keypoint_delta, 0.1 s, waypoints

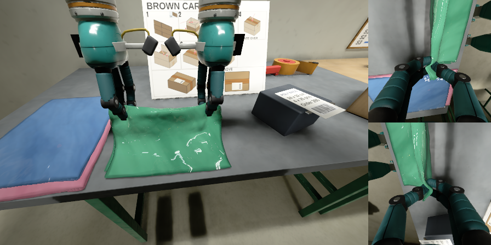R 53 158 235, 1 99 -12, -8 12 99, 0, tips 0 -9 144, 12 3 146, -12 3 146. L -125 156 221, 1 99 -13, 8 -13 -99, 0, tips 0 10 144, 12 -2 145, -12 -2 146. Base. Head -7 40. Camera 236, 0 65 76, 100 0 0

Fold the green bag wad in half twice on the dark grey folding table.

R496527541500501506500500506t500522488i500480489m500481489 L494528540499501505499500505t500476486i500516491m500518490 B500499500 E505496
